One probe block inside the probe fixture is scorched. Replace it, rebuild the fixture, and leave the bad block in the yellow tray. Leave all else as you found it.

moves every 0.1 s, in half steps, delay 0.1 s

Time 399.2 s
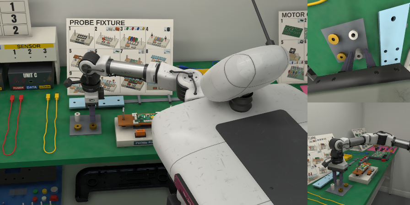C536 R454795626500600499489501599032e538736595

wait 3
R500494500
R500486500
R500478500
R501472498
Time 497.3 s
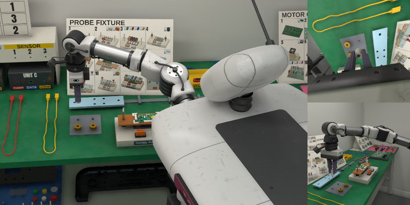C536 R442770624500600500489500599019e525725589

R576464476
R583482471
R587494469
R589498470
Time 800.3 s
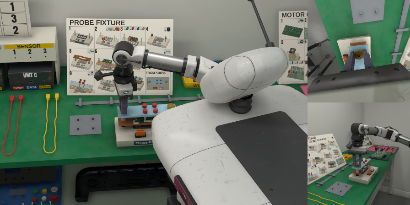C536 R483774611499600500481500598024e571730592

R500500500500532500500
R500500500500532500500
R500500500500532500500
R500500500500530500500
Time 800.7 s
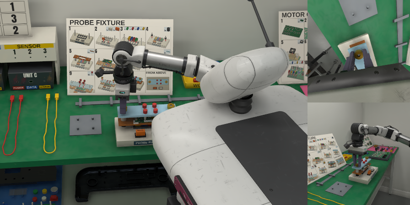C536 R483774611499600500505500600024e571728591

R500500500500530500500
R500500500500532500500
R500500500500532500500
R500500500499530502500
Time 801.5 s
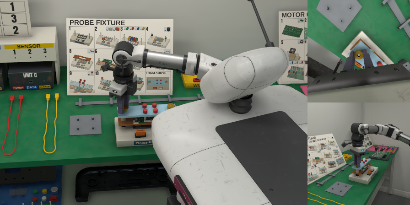C536 R483774611499600501549500587024e571724590

R500500500500530500500
R500500500499530502500
R500500500499524502500
R500500500500512500500
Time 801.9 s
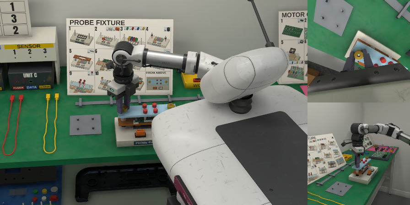C536 R483774611499600500568500574024e571723589

hold
hold
R500500500500506500500
R500500500500530500500
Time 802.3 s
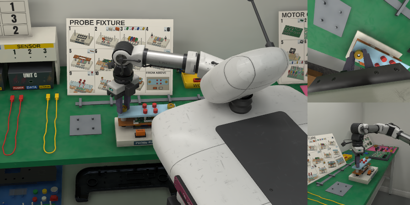C536 R483774611499600500570500571024e571722589

R500500500499558502500
R500500500499572502500
R500500500499576502500
R500500500499576502500
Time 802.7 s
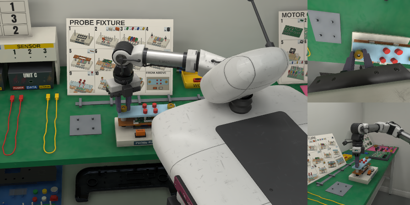C536 R483774611499600501593501536024e571719588

R500500500499574502500
R500500500499574502500
R500500500499574502500
R500500500499576502500
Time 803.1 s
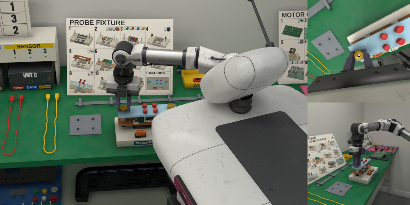C536 R483775611499600501598501481024e570714586

R500500500499576502500
R500500500499574502500
R500500500499574502500
R500500500499576502500
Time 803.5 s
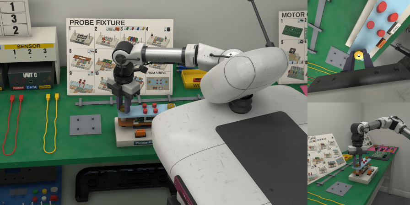C536 R483775611499600501573501432024e569709583

R500500500499576502500
R500500500499570502500
R500500500500544500500
hold
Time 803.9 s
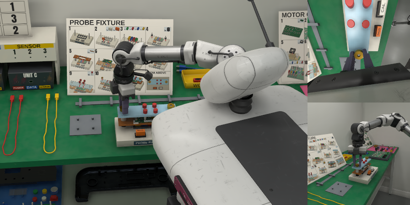C536 R483775611499600501529501404024e568703580

hold
hold
R500500500500500500515
R500500500500500500514
hold
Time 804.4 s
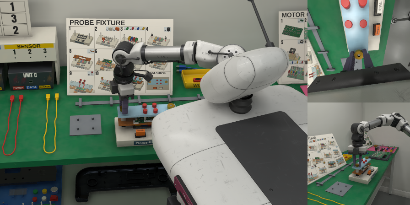C536 R483775611499600501527501404025e568703580

hold
hold
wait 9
R500500500500486500500
R500500500500462500500
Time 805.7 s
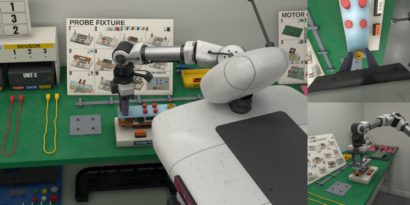C536 R483775611499600501527501404038e568703580

R500500500500444500500
R500500500500438500500
R498500499500438500500
R500502500501438498500
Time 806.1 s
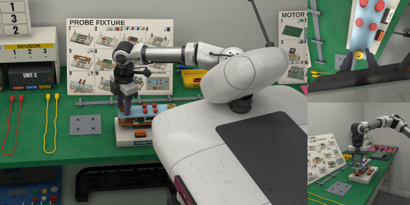C536 R483774611499600500559501419038e569706582

R500500500503438499500
R500500500500438500500
R500500500500438500500
R500500500500438500500
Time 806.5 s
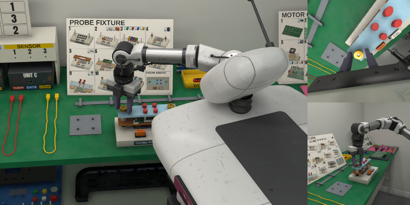C536 R483774611499600501589501454038e570711584

R500500500501438498500
R500500500500438500500
R500500500500438500500
R500502500500438500500
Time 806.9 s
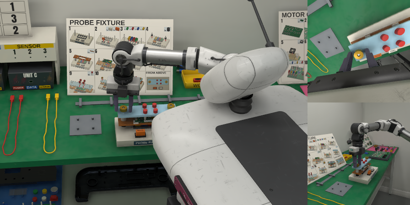C536 R483774611499600500600501499038e570715586

R498500499502438501500
R498500499502438501500
R500500500501438498500
R500500500501438498500
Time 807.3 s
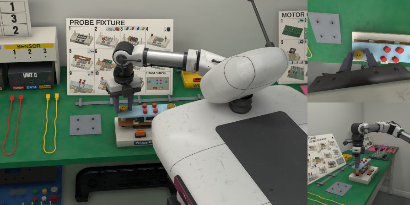C536 R483775611498600500590501544038e571719588

R500500500500438500500
R502500501500438500500
R501500503500438500500
R499500502500438500500
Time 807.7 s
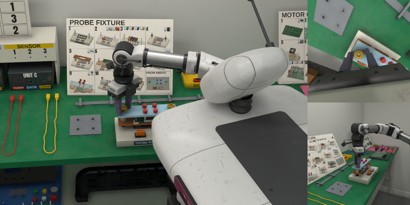C536 R483774611499600500560500580038e571723589

R498500499500438500500
R501500498501438498500
R500500500501438498500
R500500500500438500500
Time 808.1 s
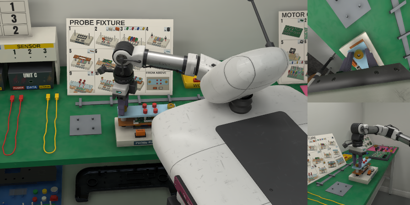C536 R483774611499600500518500598038e571726591

R500502500500438500500
R500502500500452500500
R500500500500476500500
hold
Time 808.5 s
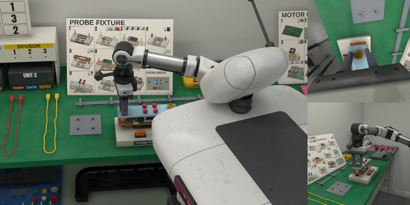C536 R483775611499600500476500597038e571729592

hold
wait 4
R500500500500500500494
hold
hold
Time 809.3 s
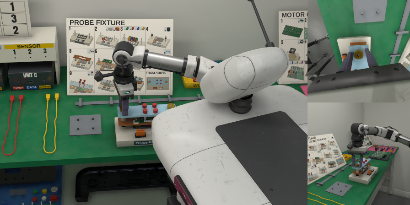C536 R483775611499600500473500596038e571729592

R500500500500500500494
hold
R500500500500500500494
hold
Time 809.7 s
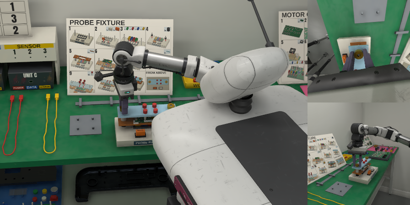C536 R483775611499600500473500596026e571729592

hold
hold
R500500500500500500494
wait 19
R500500500500518500500
R500500500500550500500
R500500500500572500500
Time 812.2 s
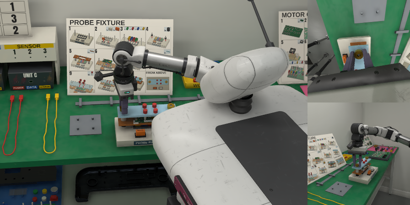C536 R483775611499600500478500598024e571729591

R500500500500578500500
R500500500499580502500
R500500500499580502500
R500500500500580500500
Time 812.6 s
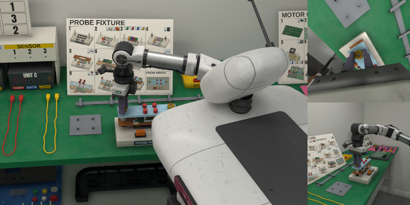C536 R483775611499600500533500594024e571725590

R500500500500580500500
R500500500499582502500
R500500500499582502500
R500500500499580502500
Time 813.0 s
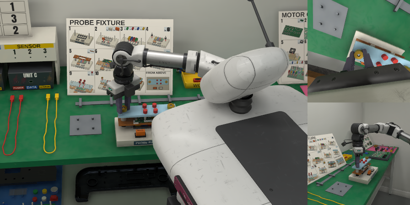C536 R483775611499600501581500559024e571720588

R500500500499580502500
R500500500499580502500
R500500500499580502500
R498500499499580502500
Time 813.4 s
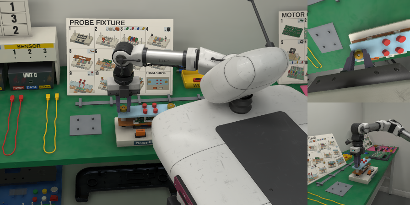C536 R483775611499600501600501503024e570715586

R498500499499580502500
R498500499499580502500
R498500499499580502500
R500500500499580502500
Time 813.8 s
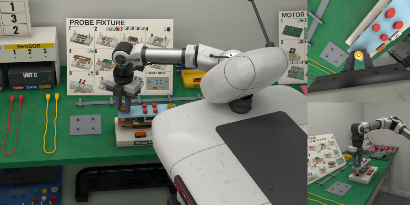C536 R483775611499600501585501447024e569709583

R500500500499580502500
R500500500499580502500
R498500499499564502500
R498500499499532502500
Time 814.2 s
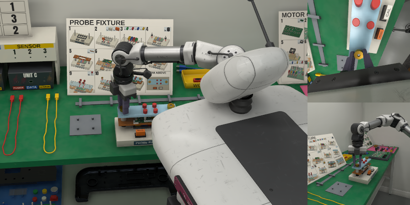C536 R483775611500600501540501408024e567703580

hold
hold
R500500500500500500514
hold
hold
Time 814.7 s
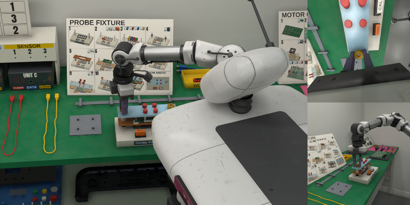C536 R483775611500600501526501404024e567703580

hold
hold
hold
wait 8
R500500500500486500500
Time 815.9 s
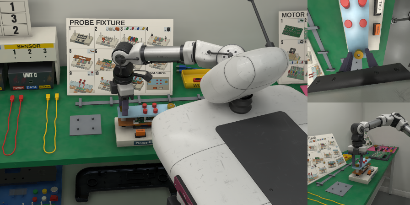C536 R483775611500600501527501404038e567703580

R500500500500462500500
R500500500500444500500
R500500500500438500500
R500500500501438498500
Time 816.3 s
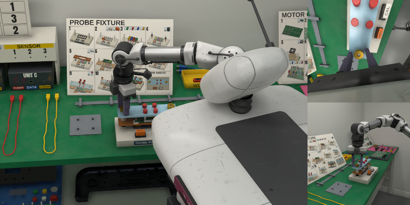C536 R483775611499600501549501413038e568705581

R500500500501438498500
R500500500500438500500
R500500500500438500500
R500502500500438500500
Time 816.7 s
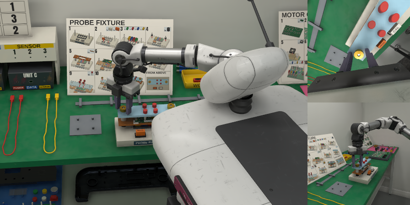C536 R483775611499600501583501444038e569710584

R500502500502438501500
R500500500502438501500
R500500500500438500500
R500500500501438498500
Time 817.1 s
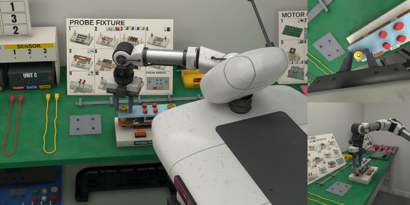C536 R483775611499600501599502487038e571714586

R500500500501438498500
R500500500500438500500
R500500500500438500500
R500500500500438500500
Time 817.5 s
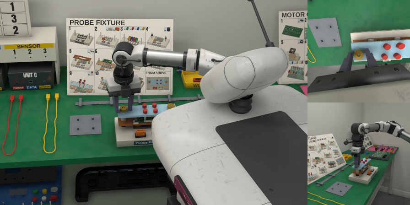C536 R483775611499600501594501533038e571718587

R498500499500438500500
R500500500500438500500
R500500500502438501500
R500500500503438499500
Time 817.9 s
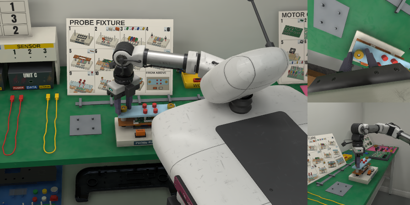C536 R483775611499600500570501572038e571722589

R500500500501438498500
R500500500500436500500
R500500500500438500500
R500500500500438500500
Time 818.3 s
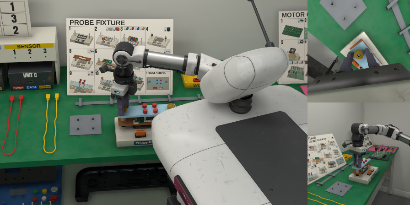C536 R483775611498600500529500596038e571726590

R500500500500438500500
R500502500501438498500
R500500500501452498500
R500500500500476500500
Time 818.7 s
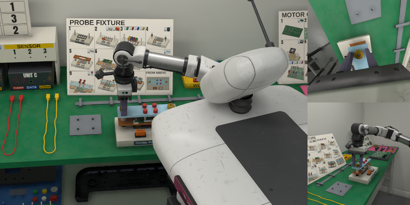C536 R483775611499600500484500599038e571729591

hold
hold
hold
hold
hold
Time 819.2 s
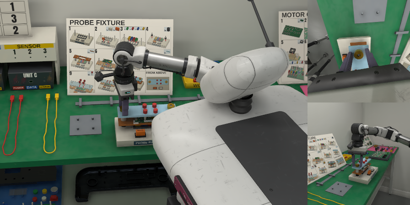C536 R483775611499600500473500596038e571730592

hold
R500500500500500500494
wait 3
R500500500500500500494
hold
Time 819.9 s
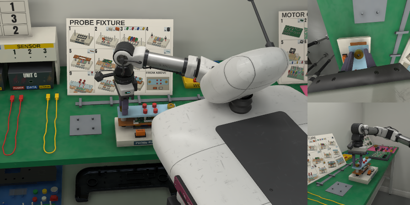C536 R483775611499600500473500596032e571730591

R500500500500500500494
hold
hold
hold
R500500500500500500494
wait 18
R500500500500518500500
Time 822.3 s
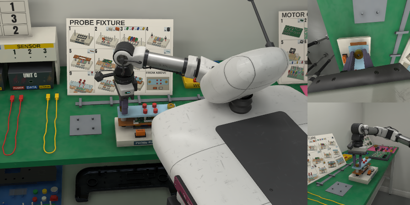C536 R483775611499600500473500596024e571730592

R500500500500550500500
R500500500500572500500
R500500500500578500500
R500500500499580502500
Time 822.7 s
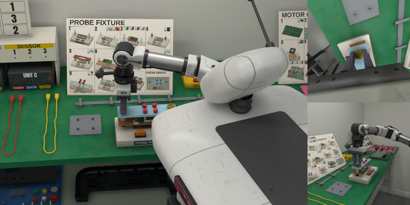C536 R483775611499600500504500600024e571727591

R500500500499580502500
R500500500500480500500
hold
hold
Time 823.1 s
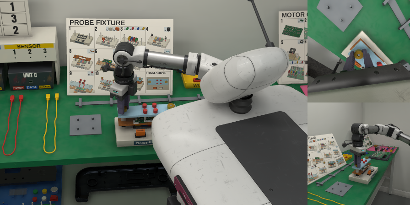C536 R483775611498600500535500594024e571725590

hold
hold
R500500500500500500514
hold
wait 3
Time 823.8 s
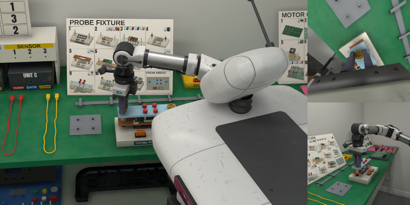C536 R483775611499600500524500597024e571726590

hold
hold
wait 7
R500500500500492500500
R500500500500470500500
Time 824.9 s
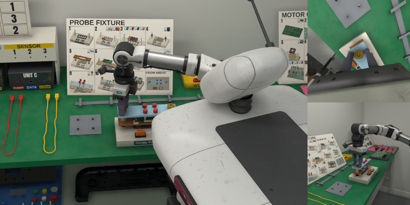C536 R483775611499600500524500597038e571726590

R500500500500448500500
R500500500500438500500
R500500500500438500500
R500500500501438498500
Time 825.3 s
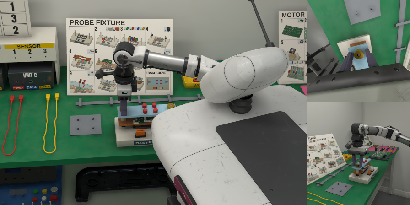C536 R483775611499600500486500599038e571728591

R497500501501438498500
R498502499500438500500
R500502500500438500500
R502500501502446501500
